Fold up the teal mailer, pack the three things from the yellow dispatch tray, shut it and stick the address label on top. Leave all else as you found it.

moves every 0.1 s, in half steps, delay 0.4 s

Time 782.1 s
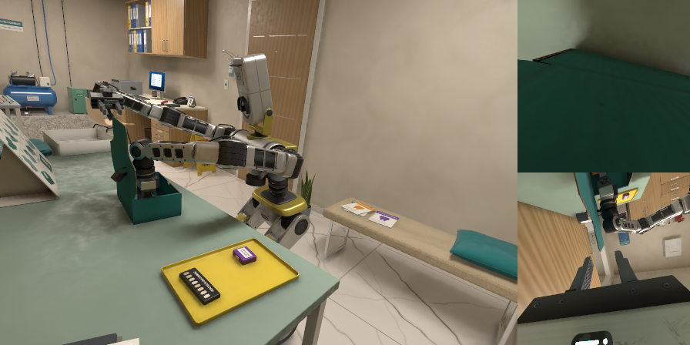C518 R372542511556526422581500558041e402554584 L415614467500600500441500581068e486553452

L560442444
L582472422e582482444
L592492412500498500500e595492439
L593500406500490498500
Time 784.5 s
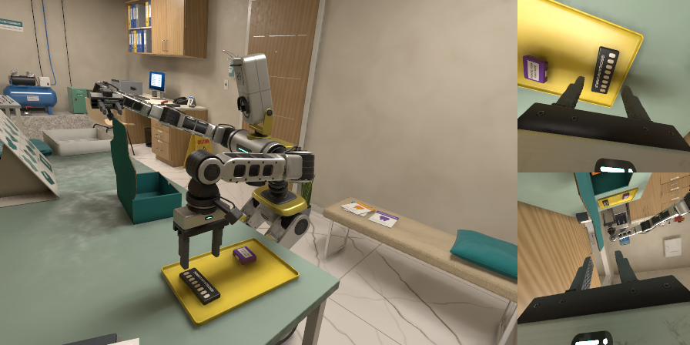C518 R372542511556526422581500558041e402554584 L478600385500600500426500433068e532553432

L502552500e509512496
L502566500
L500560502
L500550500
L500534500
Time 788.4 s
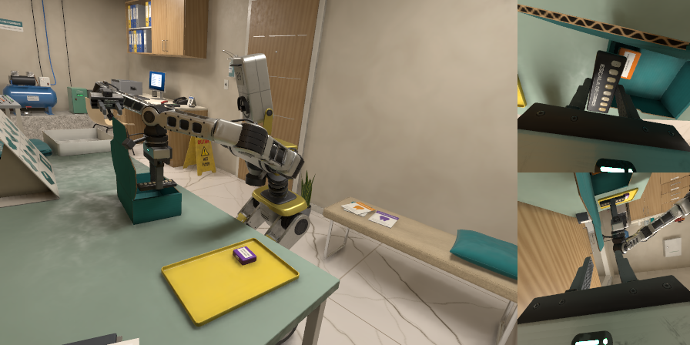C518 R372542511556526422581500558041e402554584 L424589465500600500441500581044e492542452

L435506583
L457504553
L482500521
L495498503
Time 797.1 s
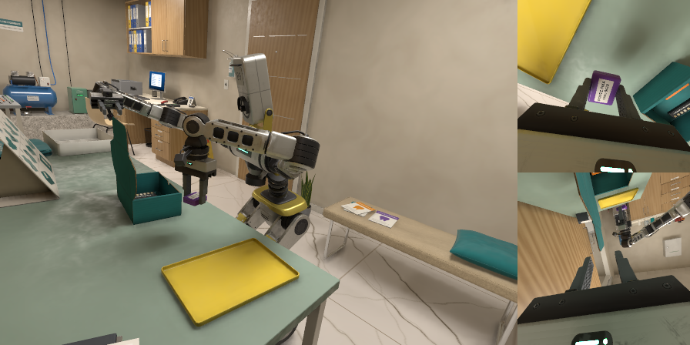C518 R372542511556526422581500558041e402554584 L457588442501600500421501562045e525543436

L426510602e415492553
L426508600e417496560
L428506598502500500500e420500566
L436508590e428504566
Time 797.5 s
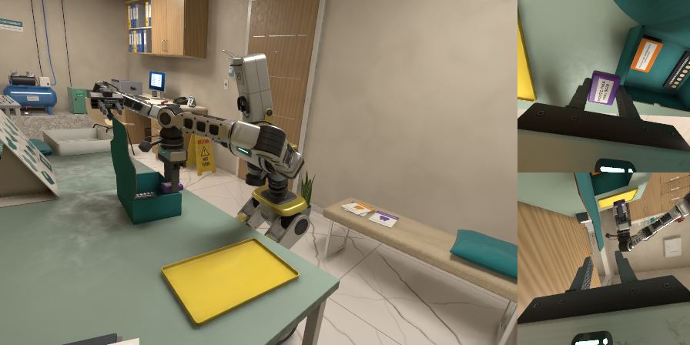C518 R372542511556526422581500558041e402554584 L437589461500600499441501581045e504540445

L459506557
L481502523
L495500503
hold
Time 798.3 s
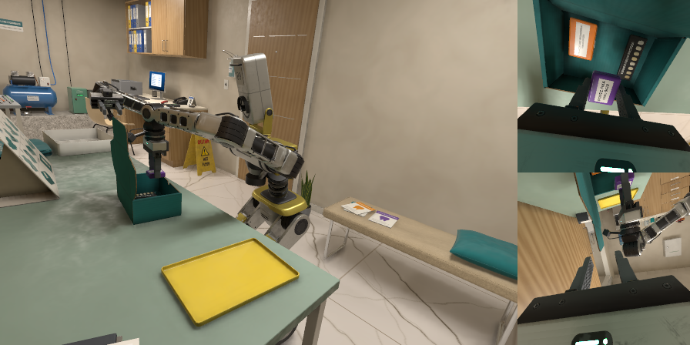C518 R372542511556526422581500558041e402554584 L417591489500600500441500581045e484540462

L500602500
L500596500
L502576500
L500550500
L500524500e500504500
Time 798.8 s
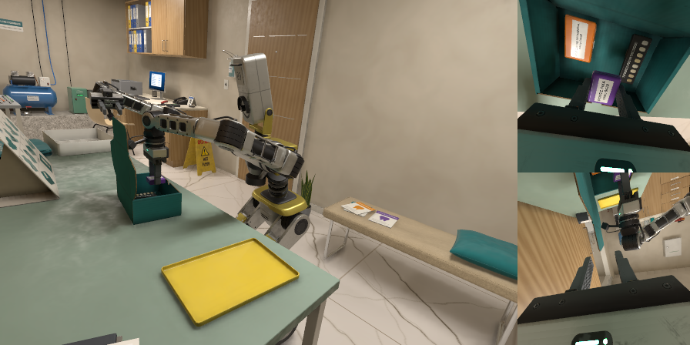C518 R372542511556526422581500558041e402554584 L417602488500600500441500581045e483546459

L500508500
hold
hold
L500500500500500500511
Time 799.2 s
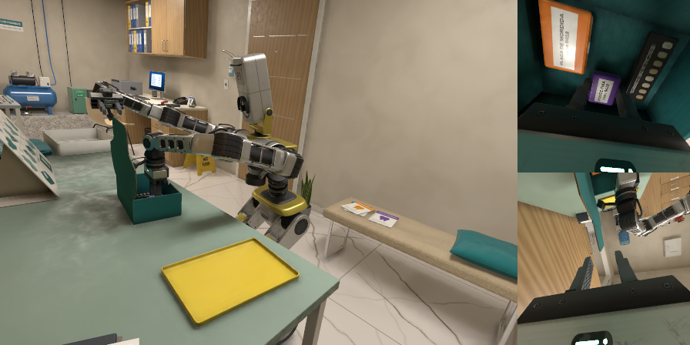C518 R372542511556526422581500558041e402554584 L417617489500600500441500581045e482551458

hold
hold
hold
hold
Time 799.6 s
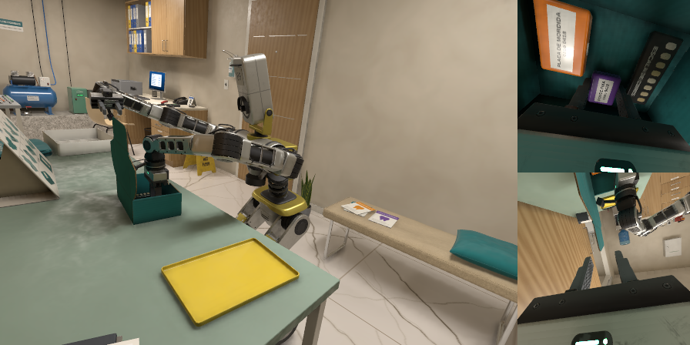C518 R372542511556526422581500558041e402554584 L417617489500600500441500581049e482551458

hold
L500446500
L500392500
L500368498
L505376493502496500500
L521396463512472502500
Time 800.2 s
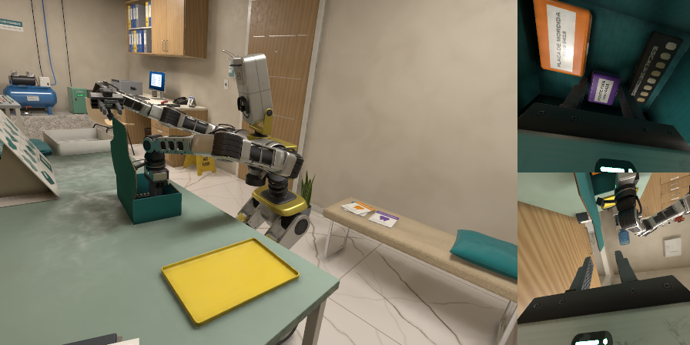C518 R372542511556526422581500558041e402554584 L417613489500600500441500581056e482549458

L538418430522448502500e564472453
L549436405528432503500e581484436
L552444396532426504500e590496434
L551448392534424504500
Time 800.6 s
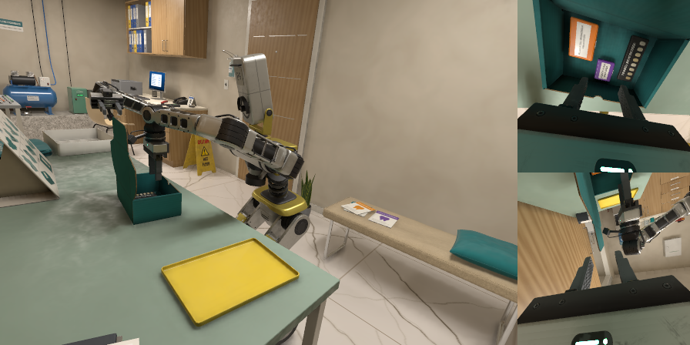C518 R372542512556526422581500558041e402554584 L419587485499600503434497575056e487540459

L545448393534422502500
L521450400535422499500
R503502496 L497456410540426493500
R510506480 L475466426538434491500
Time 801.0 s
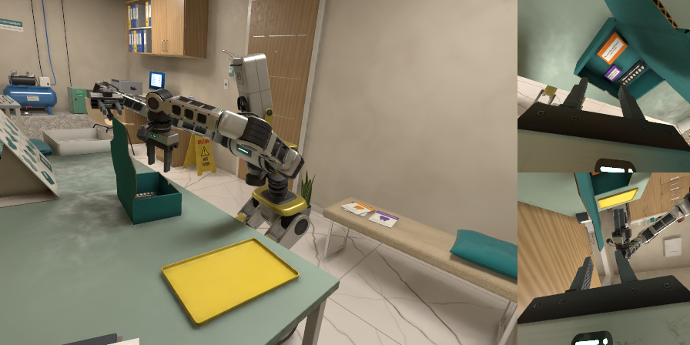C518 R372542511556526422581500558041e402554584 L430574463488597523406481528056e506538445

R522512459 L463470440536444491500
R531514447 L458480455532452490500
R534518437e497506493 L457508480524462492500
R539518432 L459534502515476495500
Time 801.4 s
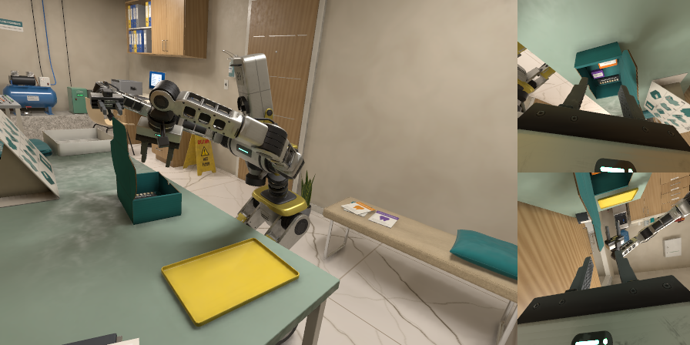C518 R373543509556526422581500558041e401554585 L431564444474588539406486469056e510540442

R539516434 L466550520508488500500
R531516445 L474550528
R519510465 L486534520
R509504483 L494514509e502496498
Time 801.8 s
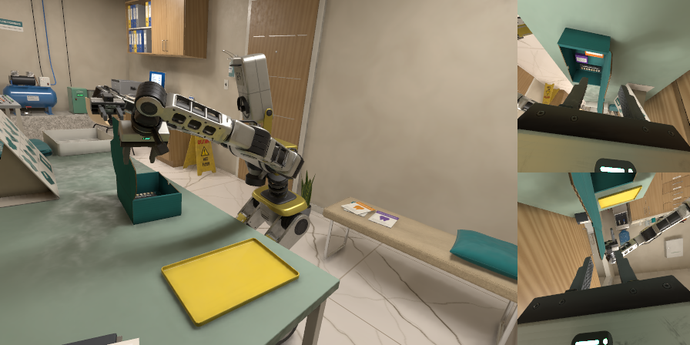C518 R381546496557526422581500559041e401556584 L422565439466581547418500442056e500544445

hold
R500500498500498500500
R500502500
hold
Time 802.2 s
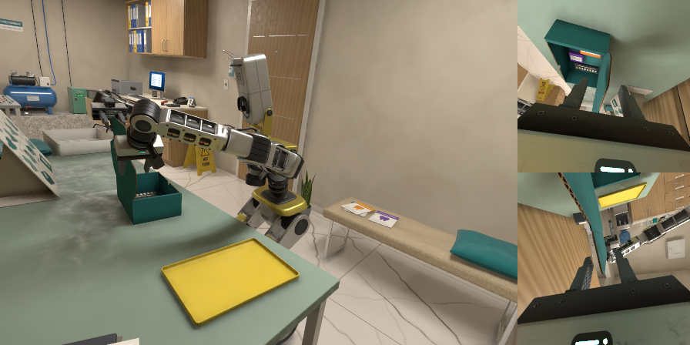C518 R385549488556526422581500558041e401558581 L418572443465581548419500441056e502546443

L500500500
R500500500500500500460 L500500500500500500460
R500500500 L500500500500500500460
L500500500500500500460
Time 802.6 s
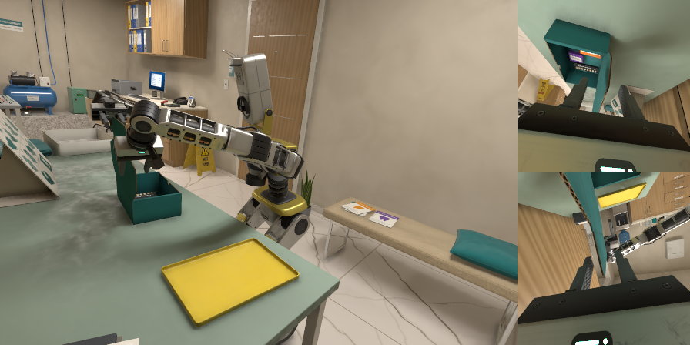C518 R386549488557526422581500559041e401558580 L418572443465581548419500441056e502546443

L500500500500500500482
hold
hold
R500500500500500502500
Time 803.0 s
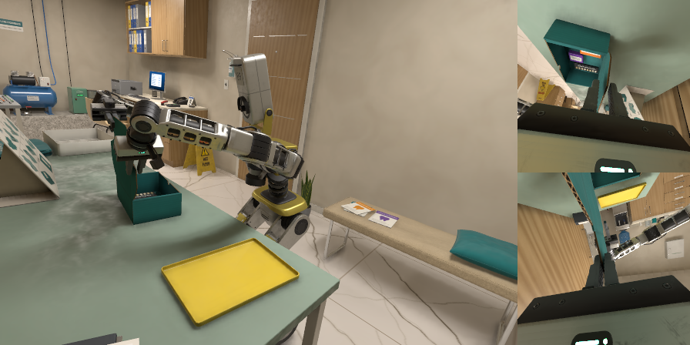C518 R386549488557526422581500559003e401558580 L418572443465581548419500441007e502546443

R502500502495500505500
R507500505486502518500
R516504513469502543500
R525508519453500564500
R528518522442500581500e491544588
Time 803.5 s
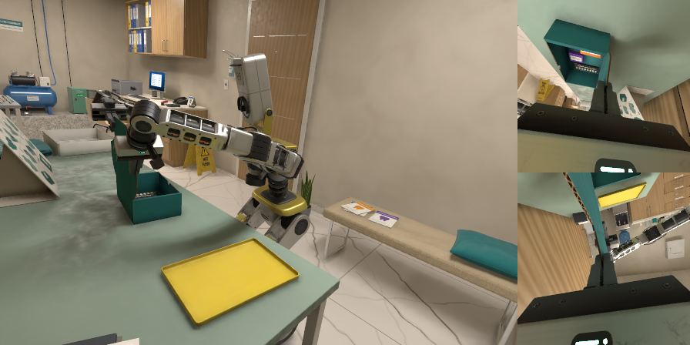C518 R386549488557526422581501559002e401558581 L418572443465581548419500441002e502546443

R528528522434500591500e496556583
R523536519431500595500e501570569 L500500500500500498500
R516542513433500595500
R509546508433500593500
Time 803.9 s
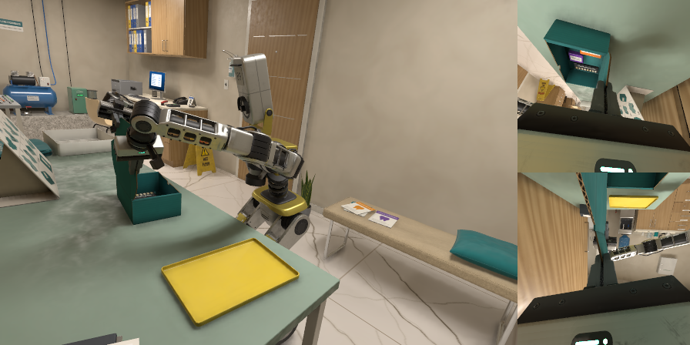C518 R390550491547523415573544552002e399564598 L418572443465581547419499441002e502546443

R501544504436500588500
R498530502461502558500
R498512500486502522500
hold
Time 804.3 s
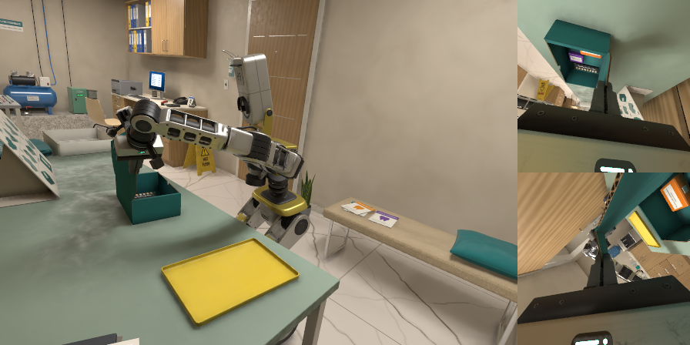C518 R395558494536506407520597514002e400582609 L418572443465581547419499441002e502546443

hold
R487482524522500468538
R475466548547502436500
R458466551560516430500e500408543
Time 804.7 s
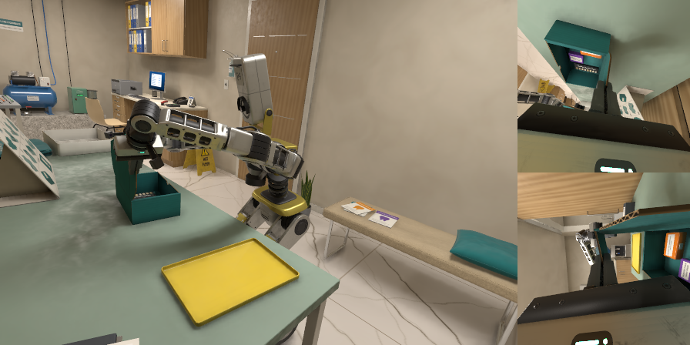C518 R395562495536496407486599490002e401590608 L418572443465581547419499441002e502546443

R448476537567528435500e503400527 Le502500500
R441480532568534440500
R442488528570536444500
R449500521573530451500
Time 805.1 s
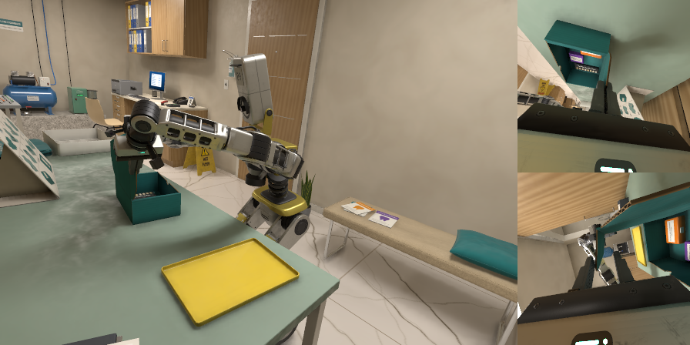C518 R391558501534506406516598513040e401578614 L418572443465581547419500441002e502546443

R457508514573522457500
R468512508561514467500
R481512504545508476500
R487514504538506481500
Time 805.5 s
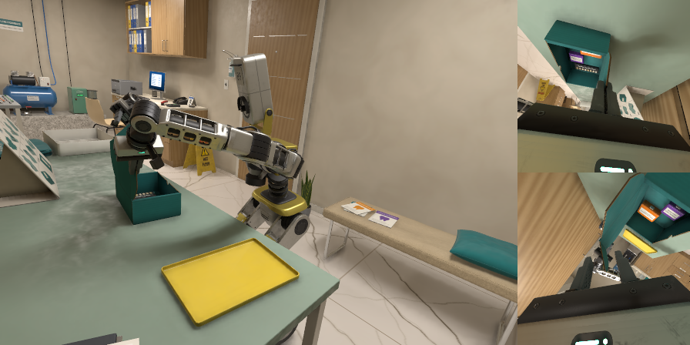C518 R379555508522543412560565546040e401559610 L418572443465581547419500441002e502546443

R487512502536506484500
R488514500534506484500
R498528489527504487500
R508546477520504490500
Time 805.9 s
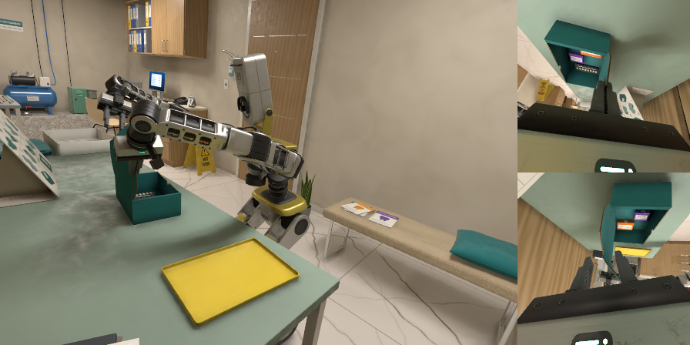C518 R372557510527570434577526559040e403548591 L418572443465581547419500441002e502546443

R514560468513502494500
R521562465
R519544475
hold
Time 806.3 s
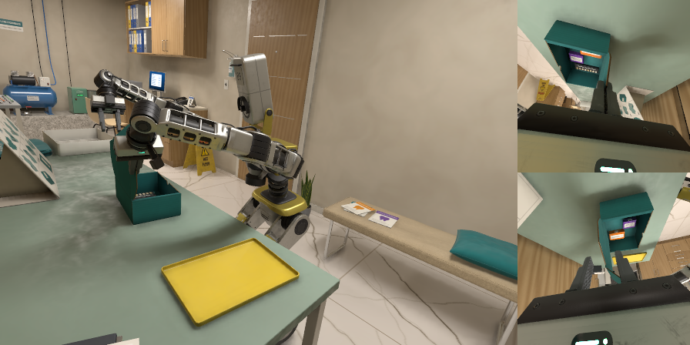C518 R371562509533580450581504559040e406547575 L418572443465581547419500441002e502546443

hold
hold
R500500500500500500460
hold
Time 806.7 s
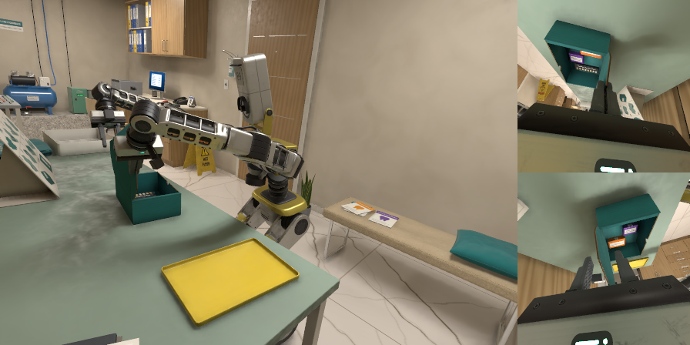C518 R375572503534581453581500559040e404551577 L418572443465581547419500441002e502546443

R500500500
hold
hold
R504500503498504502500 L502500502498496502500
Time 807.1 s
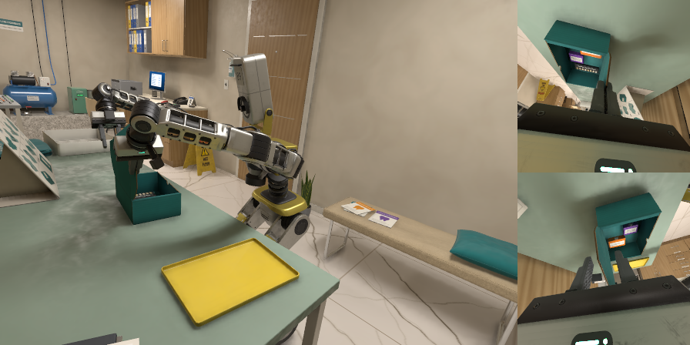C518 R375572503534581453581500559017e404551577 L418572443465581547419500441002e502546443

R507500505495512505500 L505500505495490505500
R515500509495528505500e490494584 L510502510497472506500
R519500510498546502500 L513502515499454504500
R523500508496558499500 L517502519499444504500
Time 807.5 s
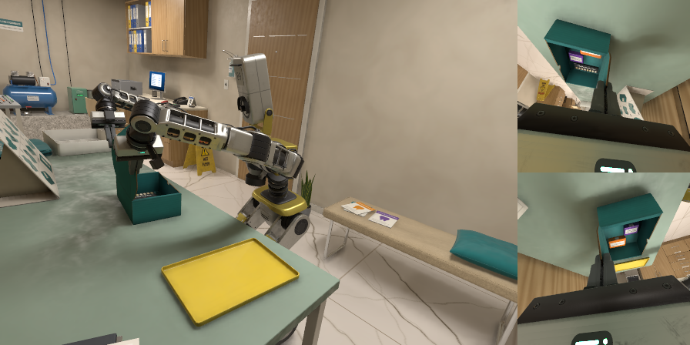C518 R375572503534581452581501558002e403551579 L418572443465581547420500441002e503546443

R526500505496566497500e514474578 L514502523502434502500e576462498
R528500501499576496500e522458557 L509500526504424501500e558444517
R529500497501580494500e526450533 L507500528506420499500e536434533
R528500493501580496500 L502500531504420499500
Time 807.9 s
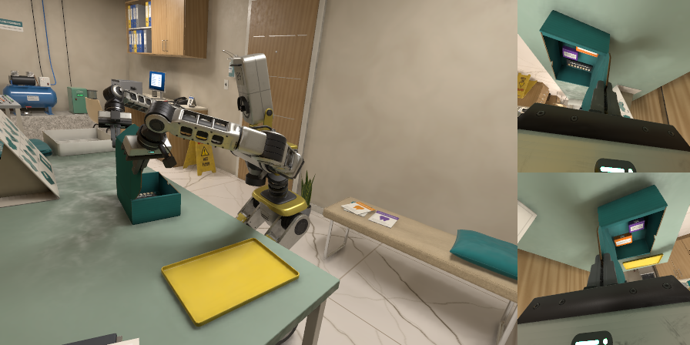C518 R378572505517580443594505535002e402549598 L420572445451580534437495422002e519543438

R529500489501580496500 L498498532504422501500
R529498487499580496500 L496498532504420501500
R526498481498582498500 L490498531502416502500
R525498478496586499500 L486498530501414504500
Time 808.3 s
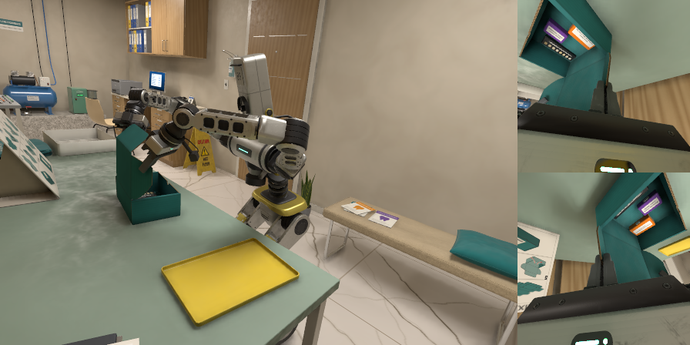C518 R383572505485579440598503479002e408539607 L423573450439579504490498401002e528529444

R525504488488566512500 L497504528493436517500e456454589
R527516507476530530500 L516516523480470533500e498472553
R525524517470506541500 L523526519470496541500e512486523
R517530516472498541500 L518532512470504539500e495498503
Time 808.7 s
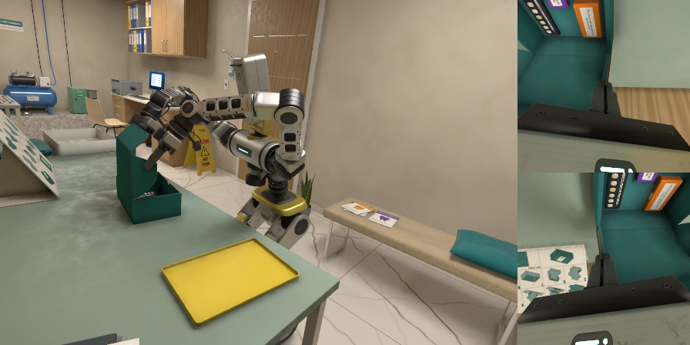C518 R389572502454578459567500426002e416525594 L422572456447578469550499413002e519512465

R510534510476496540500 L513536507471506535500e472518476
R501540506473498544500 L504542499468504539500e441550448
R496544501471500545500 L495546495467504543500e417580435
R496532497478500530500 L493534497478502530500e436566453
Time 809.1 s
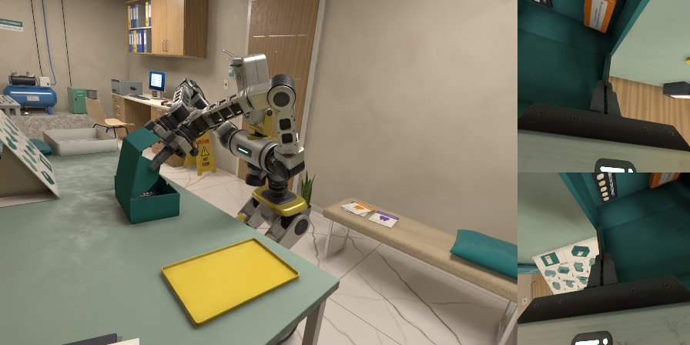C518 R394576503430557457551497414002e420521594 L425576461437557447565503424002e518508472

R499514496491500513500 L496516497491500513500
R500502498
hold
R500500498500500498518
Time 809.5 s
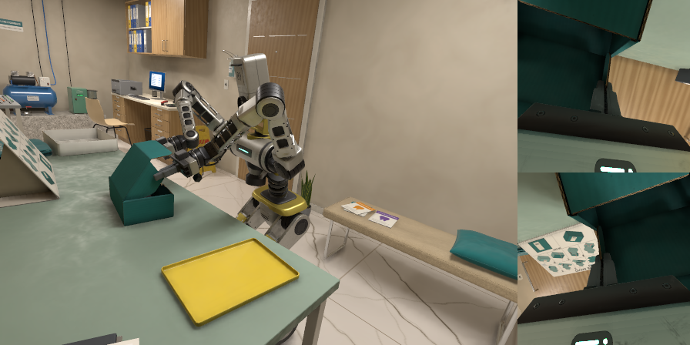C518 R395585504419523447554497416002e415527584 L425585461422523441561503421002e505521461

R502498500
R506498503
R525494519504496503500
R544490537506494503500e512478523
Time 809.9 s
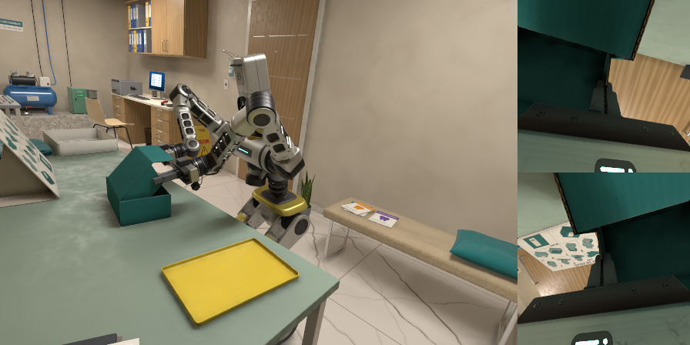C518 R395585504418520446554497416002e415527583 L425585461422520441561503421002e505522460

R524494557512494490500e505484572
R485502570523498474500e486514636
R457496565530500461500e486538658
R450478548533500453500e495544631
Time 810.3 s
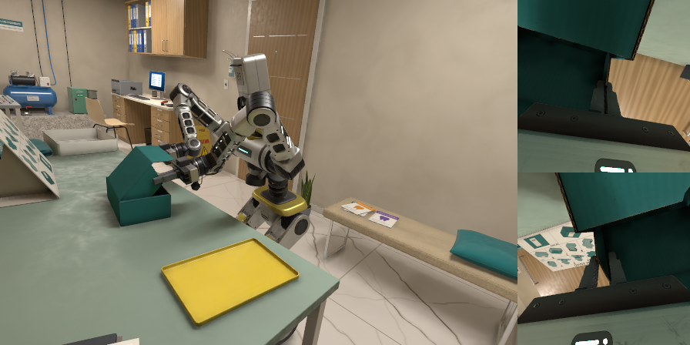C518 R398584507419521445556498417020e417525585 L425585461422520441561503421002e504522460

R467454524528492448500e497542589
R497436507519484445500e496532552
R526426491511476441500
R551420477505472442500
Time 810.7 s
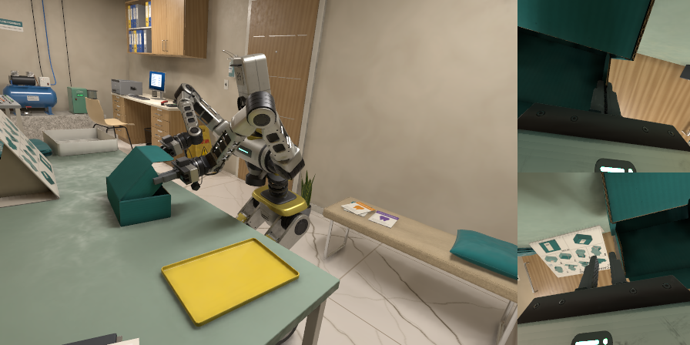C518 R395583521427547450557501418020e415531614 L425585461422520441561503421002e504522460

R568434452502476449500
R573462428504484460500
R572492410506492471500
R569510403506496477500e503470399
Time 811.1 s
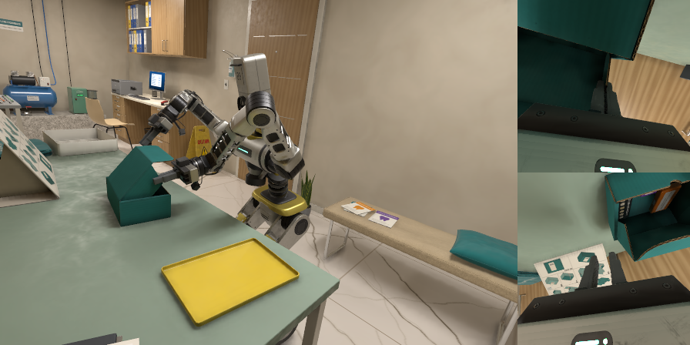C518 R395568521460577450564485425020e414534619 L425585461422520441561503421002e504522460

R565520404506498481500e507478398
R562524408505498483500e509492402
R543536435503498486500e503504431
R516550470
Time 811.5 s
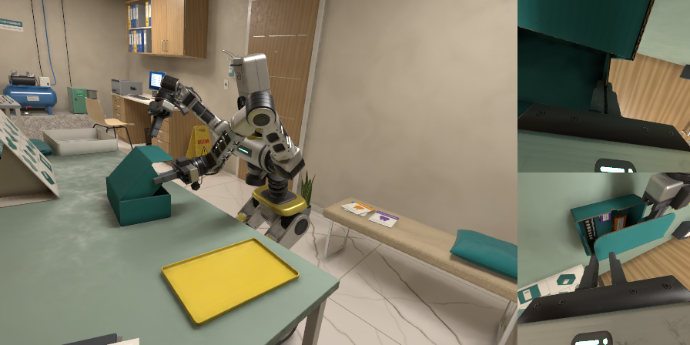C518 R411561505488586450565469431020e414528600 L425585461422520441561503421002e504522460

R501542494
R500520500500500500500
L498500500
hold
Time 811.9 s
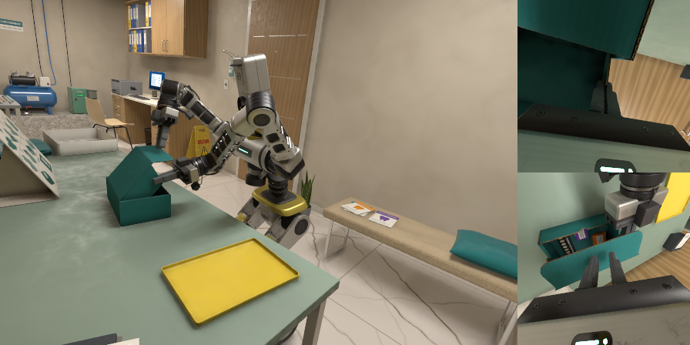C518 R422568489498588453563464431020e415528586 L425585461422520441561503421002e504522460

L498500500502500498518
L500500500
L504500503e504506489
L524494515498502500500e512508480
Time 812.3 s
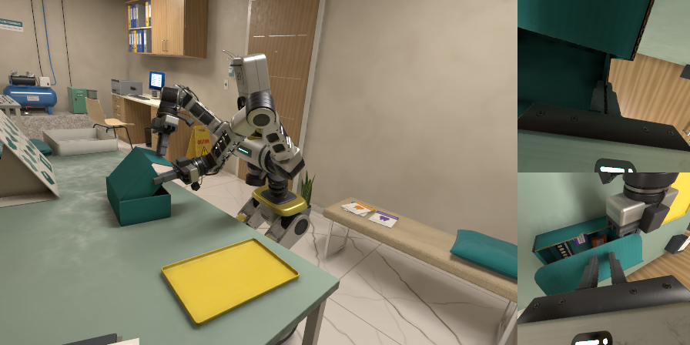C518 R422572488498588453563464431020e414528586 L425585461422520441561503421002e504522460

L548490527496506497500e525498486
L560494507503506486500e565496468
L561502469513504472500e612514438
L548498440524500460500e642532427
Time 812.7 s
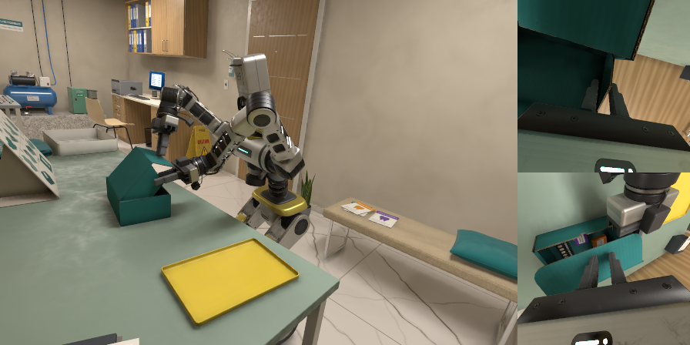C518 R422572489498588453563464431020e414528586 L426585462422521441561503421020e506523458

L527484432531500453500e631544442
L496474436539506455500e582550457
L466476443544512460500e520544469
R498502500 L442484454546516464500e469528482
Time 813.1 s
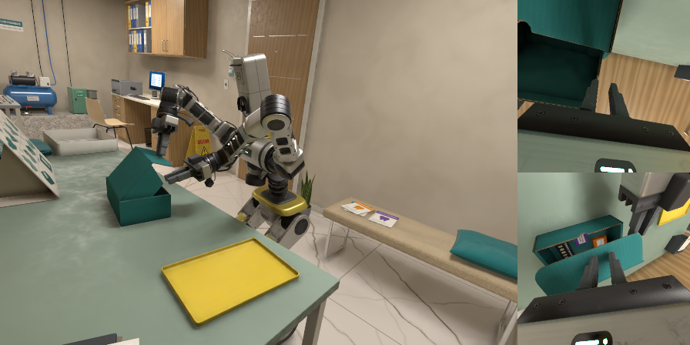C518 R422572489498588453563464431020e414528586 L438585460424536445558499419020e527525447

L425490467544518472500
L414494482541516477500
L407500505536514480500
L404508533532512484500
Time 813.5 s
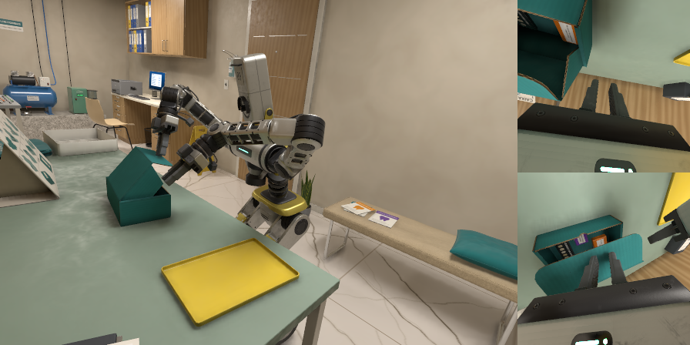C518 R422572489498588453563464431020e414528586 L435580446439571465555506417020e534534440

L409516560523508488500
L414520575516504491500
L417520582514502492500
L428524578514502490500
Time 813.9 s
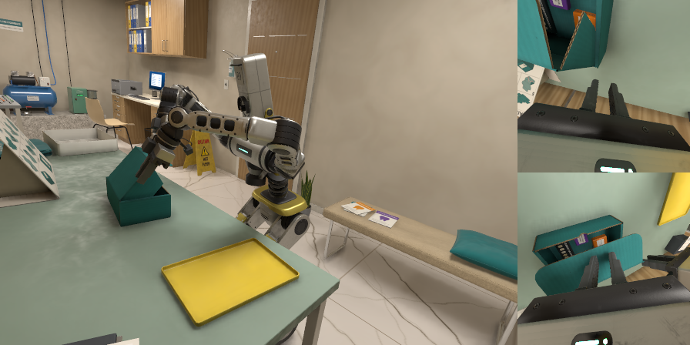C518 R422572489498588453563464431020e414528586 L416579445451587496547523415020e512538443

L453530566517502485500
L477530548515500485500
L491518527510500490500
L498508510505500495500
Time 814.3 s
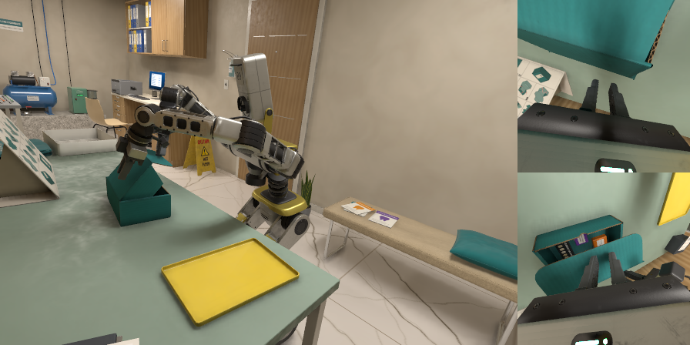C518 R422572489498588453563464431020e414528586 L398583461458590510546531417020e490542454

L500502502
hold
hold
R503514505 L502504502
